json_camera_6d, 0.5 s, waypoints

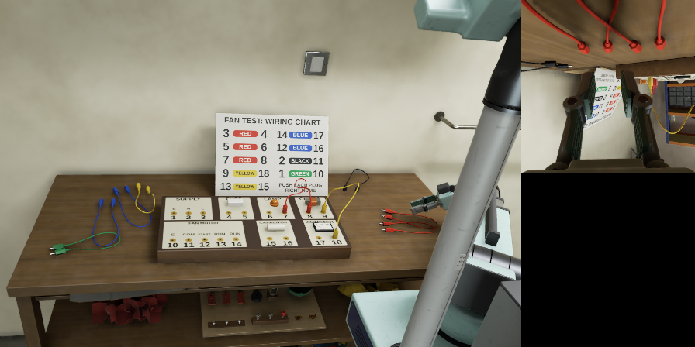R 535 116 1561, -83 33 46, -29 44 -85, 28. Base. Camera 884, 9 -87 -49
{"arm": {"position": [0.535, 0.116, 1.561], "rotation": [0.483, 0.833, 0.270, -0.290, 0.443, -0.848], "gripper": 0.028}, "base": [0.000, 0.000, 0.000]}

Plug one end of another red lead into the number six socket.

{"arm": {"position": [0.464, 0.145, 1.600], "rotation": [0.488, 0.831, 0.269, -0.289, 0.444, -0.848], "gripper": 0.023}, "base": [0.000, 0.000, 0.000]}
